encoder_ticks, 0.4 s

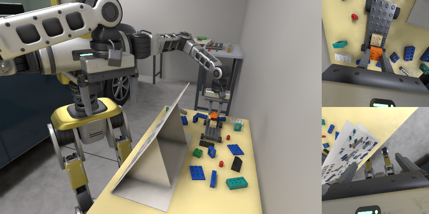R joints 100 22 -75 110 -75 104 -88, 340 -35 321, 0 0 -100, 0 -100 0, 110. L joints 91 105 -111 108 83 -71 -51, 262 515 88, 0 0 -100, -82 -57 0, 30. Torso joints 408. Base. Camera 751 -199 532, -71 54 -45, 60 80 3
3186,2295,1191,3303,1200,3227,1044,110,3079,3243,783,3276,2997,1245,1466,30,408,0,0,2048

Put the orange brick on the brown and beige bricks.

3186,2295,1191,3303,1200,3227,1044,110,3077,3238,782,3261,3002,1251,1462,18,409,0,0,2048
